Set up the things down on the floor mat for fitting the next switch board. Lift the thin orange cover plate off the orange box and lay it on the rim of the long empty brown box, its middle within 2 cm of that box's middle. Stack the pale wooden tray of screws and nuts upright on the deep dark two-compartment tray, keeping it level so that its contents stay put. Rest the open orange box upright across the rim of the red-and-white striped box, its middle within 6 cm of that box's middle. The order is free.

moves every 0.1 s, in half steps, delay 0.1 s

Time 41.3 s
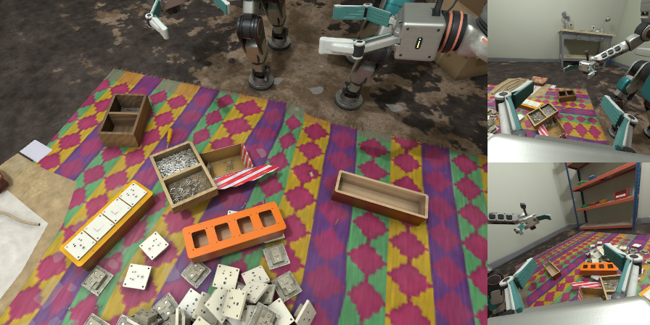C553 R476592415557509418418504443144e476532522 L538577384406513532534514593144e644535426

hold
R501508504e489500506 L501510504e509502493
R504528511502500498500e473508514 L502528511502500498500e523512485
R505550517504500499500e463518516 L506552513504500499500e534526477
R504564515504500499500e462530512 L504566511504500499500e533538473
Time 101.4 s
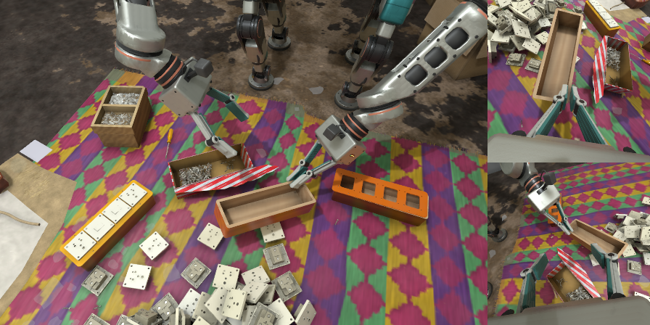C553 R496631368565574483476499403100e442544453 L533665358438574474461500592006e620551400

hold
hold
hold
hold
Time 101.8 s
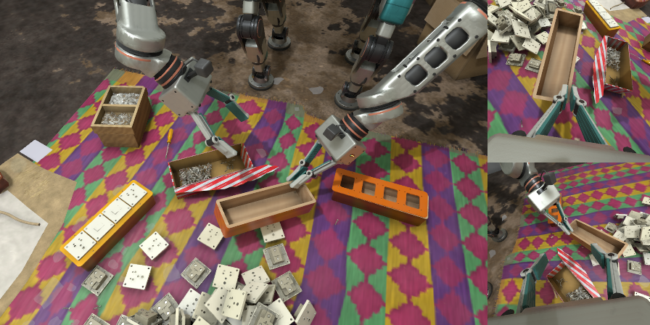C553 R496631368565574483476499403100e442544453 L533665358438574474461500592006e620551400

hold
hold
hold
L499490504500506500500
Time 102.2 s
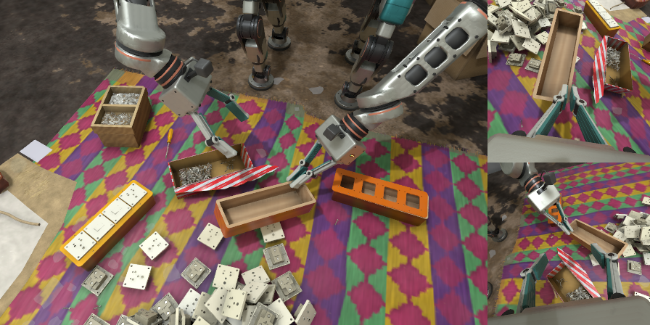C553 R496631368565574483476499403100e442544453 L533665358438574474461500592006e620551400

L499482506500512500500
L498470510501522496500
L496462512501530496500
L496454515501534494500
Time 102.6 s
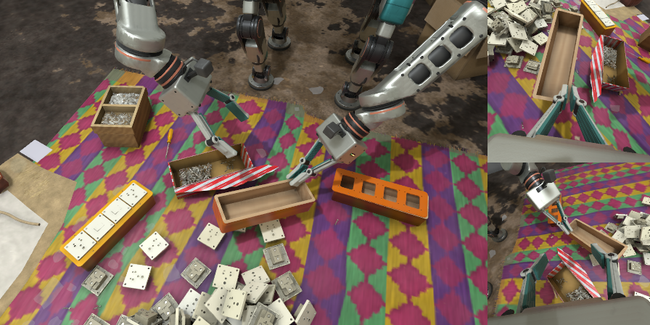C553 R496631368565574483476499403100e442544453 L533663359438575478467500594006e623550399

L494450515501538492500
L493450521501538492500
L489448520502538490500
L486450524500538490500
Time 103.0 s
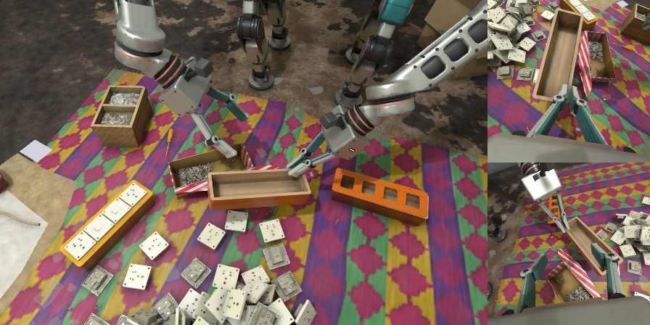C553 R496631368565574483476499403100e442544453 L532655361438578492487500599006e629547394

L480450523500538490500
L478452527498536488500
L474454526498534488500
L474460524498528488500
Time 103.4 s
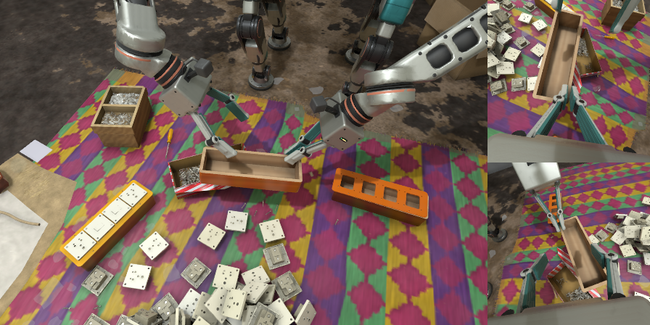C553 R496631368565574483476499403100e442544453 L530648365443582504507500600006e630544387

L479470519498522489500
L486482510
hold
hold
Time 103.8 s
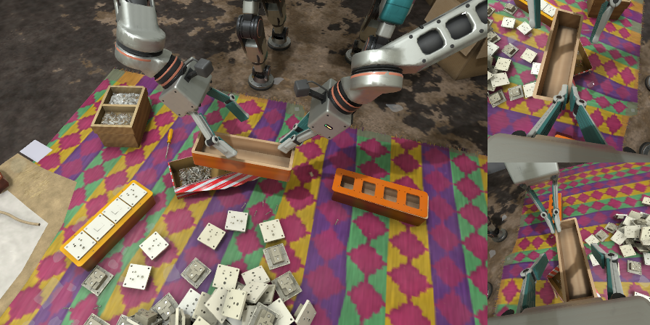C553 R496631368565574483476499403100e442544453 L525642369451587511524500597006e627542383

R500500500
hold
hold
hold
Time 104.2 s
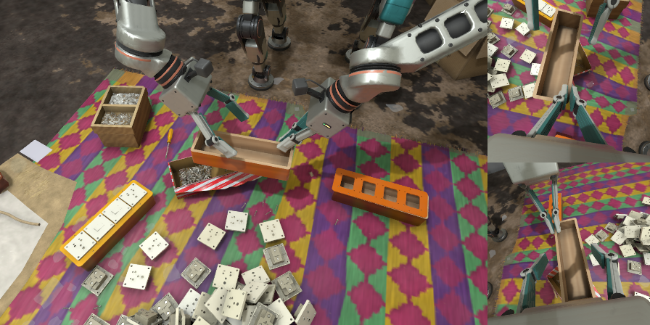C553 R496631368565574483476499403100e442544453 L525641369451587512524500597006e626542383

hold
R506518499
R513536496
R519554495502500500500
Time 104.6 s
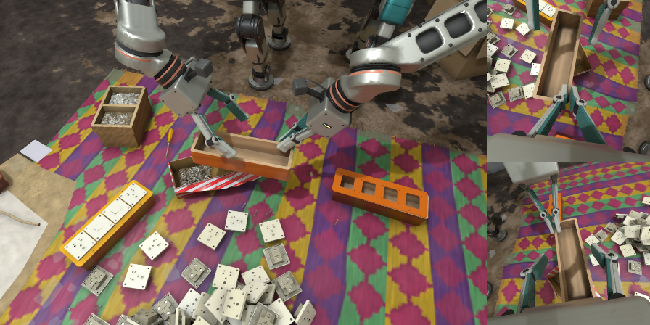C553 R496631368565574483476499403100e442544453 L525641369451587512524500597006e626542383

R519560493 L500498500502500502500
R519556493 L500498500
R515546494
R509528497
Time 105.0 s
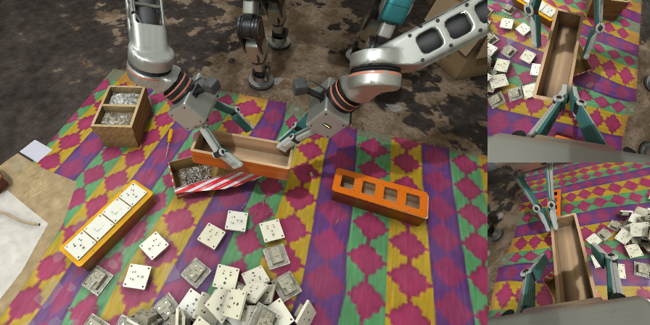C553 R499641367565574484476500403100e450545447 L525641369451586512524500597006e626542383

hold
hold
hold
hold
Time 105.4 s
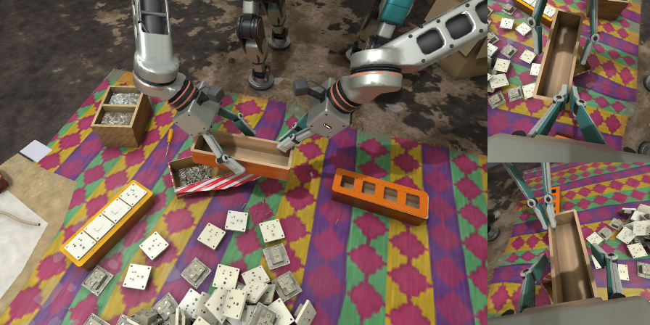C553 R500644366565574484476500403100e454545444 L525641369451586512524500597006e626542383

hold
hold
hold
R500500500500500500468
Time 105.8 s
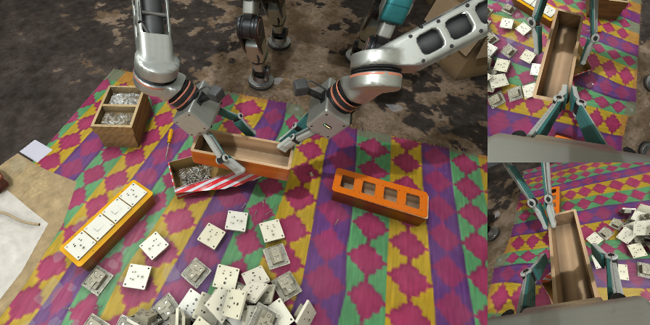C553 R500644366565574484476500403100e454545445 L525641369451586512524500597006e626542383

hold
hold
hold
hold
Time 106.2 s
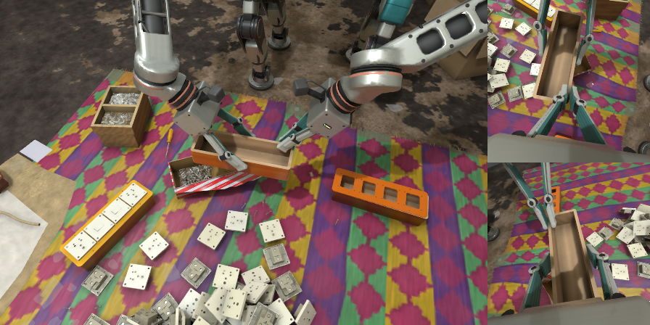C553 R500644366565574484476500403075e454545445 L525641369451586512524500597006e626542383

hold
hold
hold
R500500500500500500490
hold
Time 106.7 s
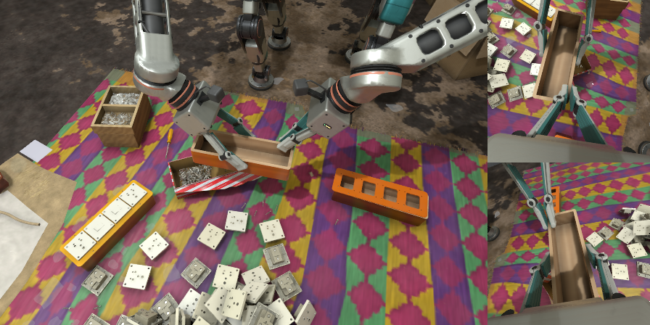C553 R500644366565574484476500403075e454545445 L525641369451586512524500597006e626542383

hold
hold
hold
hold
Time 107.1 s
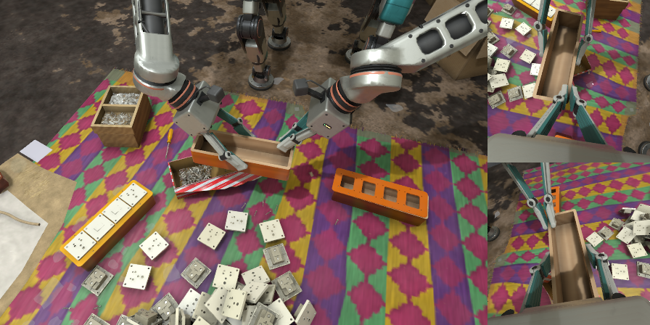C553 R500644366565574484476500403075e454545445 L525641369451586512524500597006e626542383

hold
hold
hold
hold
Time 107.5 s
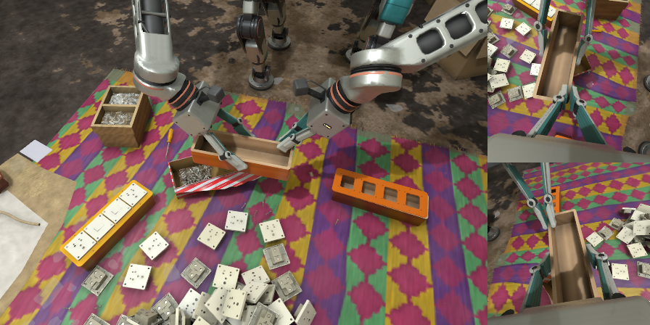C553 R500644366565574484476500403075e454545445 L525641369451586512524500597006e626542383

hold
L500500500500500500500
hold
hold
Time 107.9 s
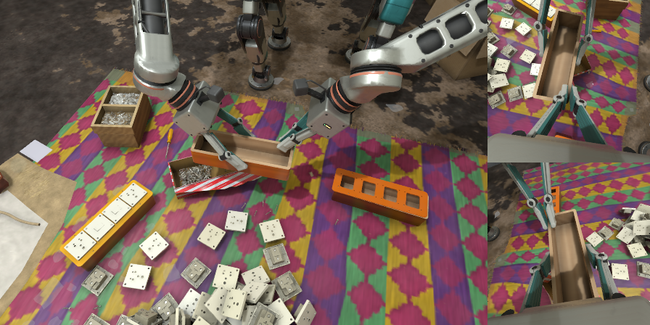C553 R500644366565574484476500403075e454545445 L525641369451586512524500597006e626542383

hold
hold
hold
hold
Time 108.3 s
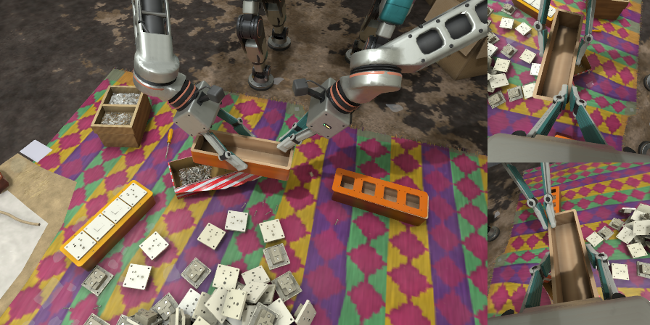C553 R500644366565574484476500403075e454545445 L525641369451586512524500597006e626542383

L500500500500500500527
hold
hold
hold
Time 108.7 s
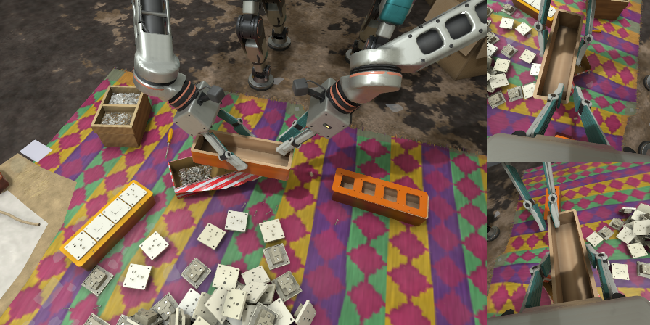C553 R500645366565575484476500403075e454545445 L525641369451586512524500597034e626542383

R500498500
hold
L502494500
L506480499
L515460496
L523434494
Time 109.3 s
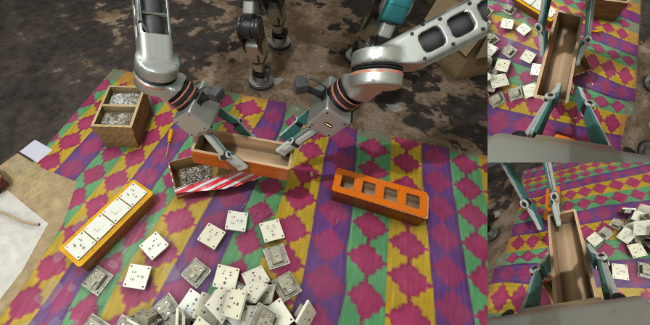C553 R500644366565574484476500403075e454545445 L526640369451586512524500597034e627542383

R496500499500502500500 L530420493
R485504496500508500500 L527420494
R471510493500518500500 L523438496
R454518495500528500500 L512464498
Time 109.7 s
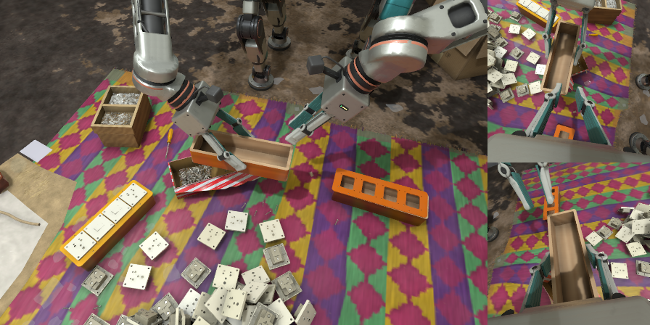C553 R499645366564574482473500404075e454545445 L530627368451587512524500597034e636538380

R445522499500536500500
R443524505500542500500
R447524512498544500500
R456524519498544500500
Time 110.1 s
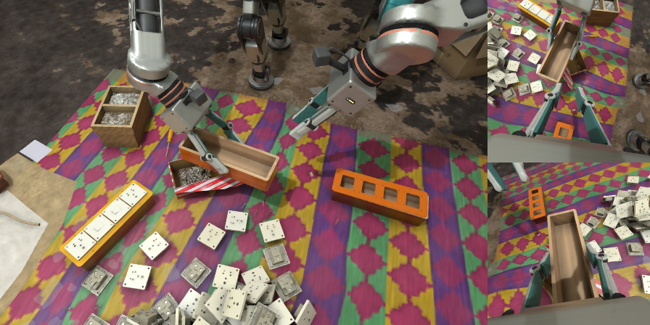C553 R491648366560574470454501411075e451547451 L531624368451586512524500597034e639537379

R460526524500544500500
R465526529500544500500
R465526531500544500500
R468526535500544500500
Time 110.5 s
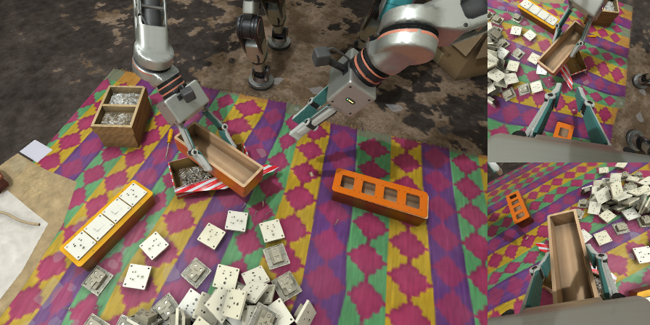C553 R484652369551574457435500424075e450549462 L531624368451586512524500597034e639537379

R468528533500542500500
R470538534500542500500
R475548530500538500500
R480554523500528502500
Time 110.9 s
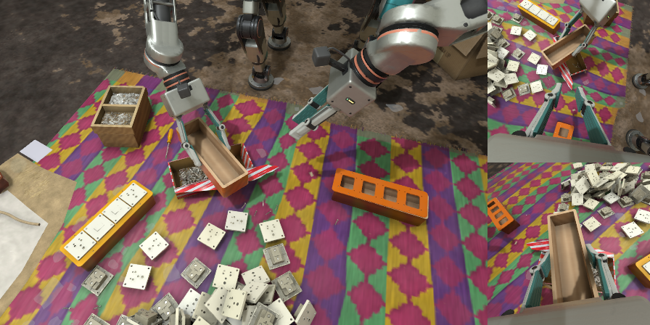C553 R479657375539574446418501442075e452551473 L531624368451586512524500597034e639537379

R488552514500516502500
R493542505
R498530502
R500516500
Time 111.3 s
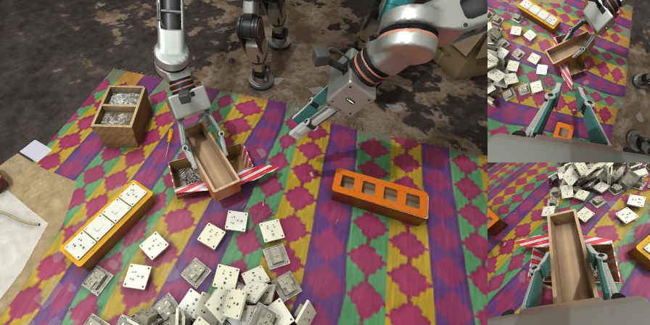C553 R476667378531574441412500453075e459553472 L531624368451586512524500597034e639537379

hold
hold
hold
hold
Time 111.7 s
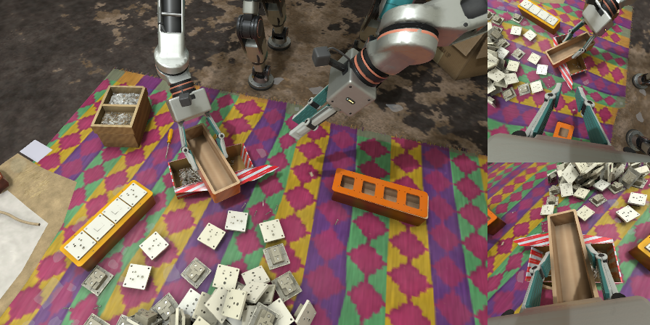C553 R476668378531574441412500453075e461554470 L531624368451586512524500597034e639537379

R502502500500500500525
hold
hold
hold
R498498500
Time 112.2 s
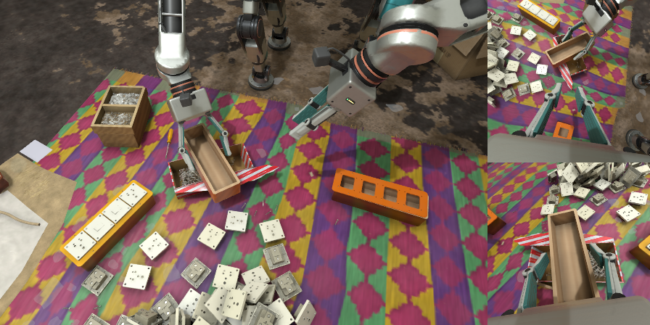C553 R477668378531574441412500453101e461554470 L531624368451586512524500597034e639537379

R497490504
R495478507
R492462513e444488544
R489446517
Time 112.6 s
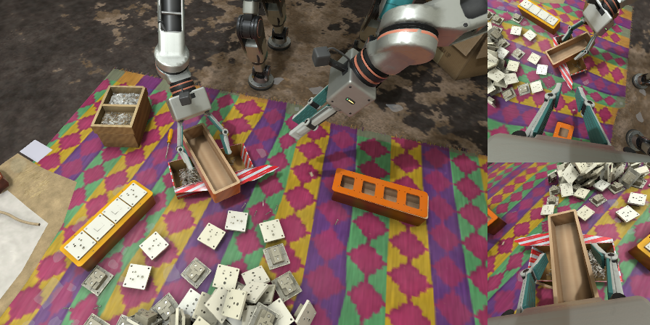C553 R476667379531575441412500453100e459554472 L531624368451586512524500597034e639537379

R489430520
R490420527
R490424525
R491436519
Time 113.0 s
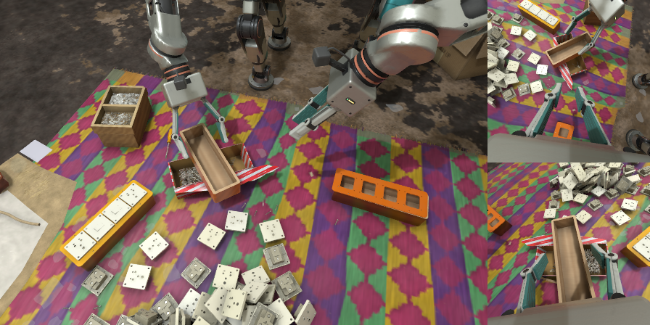C553 R474657382531575441412500453100e448550482 L531624368451586512524500597034e639537379

R494458511
hold
hold
hold
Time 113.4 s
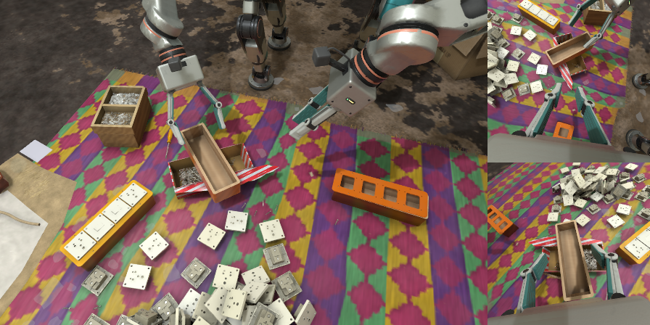C553 R473648385531575441412500453100e445548490 L531624368451586512524500597034e639537379

hold
hold
hold
hold
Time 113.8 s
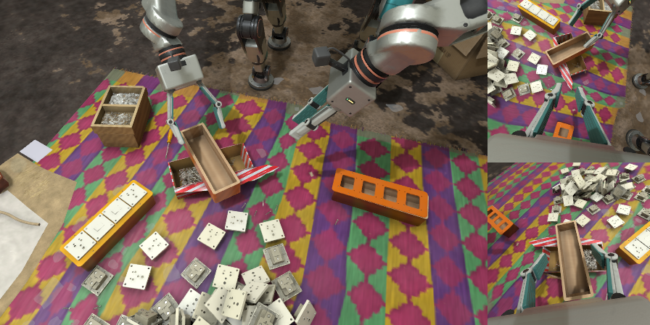C553 R473648385531574441412500453100e445548490 L531624368451586512524500597034e639537379

hold
hold
hold
hold
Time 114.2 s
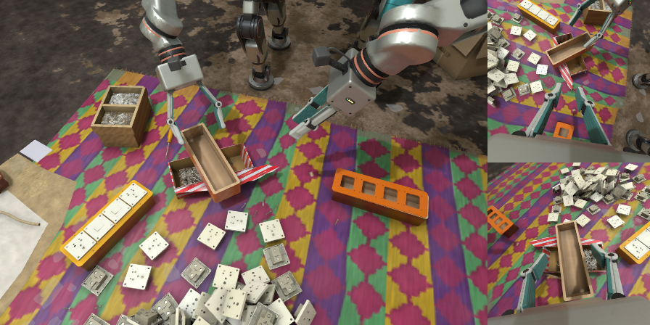C553 R473648385531574441412500453100e445548490 L531624368451586512524500597034e639537379

done
